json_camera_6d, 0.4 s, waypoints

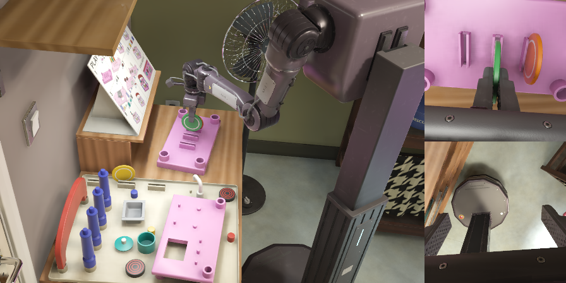R 349 -405 1763, -7 77 63, 85 -29 44, 110. L -76 -88 1844, -7 77 63, 20 -61 77, 5. Base. Camera 1995, 7 -77 -63
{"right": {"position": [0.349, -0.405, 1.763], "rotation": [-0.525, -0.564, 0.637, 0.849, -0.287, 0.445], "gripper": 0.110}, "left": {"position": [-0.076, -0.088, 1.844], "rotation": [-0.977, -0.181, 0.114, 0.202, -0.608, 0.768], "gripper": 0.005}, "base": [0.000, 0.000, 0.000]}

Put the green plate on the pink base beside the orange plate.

{"right": {"position": [0.350, -0.404, 1.762], "rotation": [-0.525, -0.565, 0.636, 0.848, -0.288, 0.444], "gripper": 0.110}, "left": {"position": [-0.076, -0.089, 1.846], "rotation": [-0.977, -0.182, 0.114, 0.203, -0.610, 0.766], "gripper": 0.000}, "base": [0.000, 0.000, 0.000]}
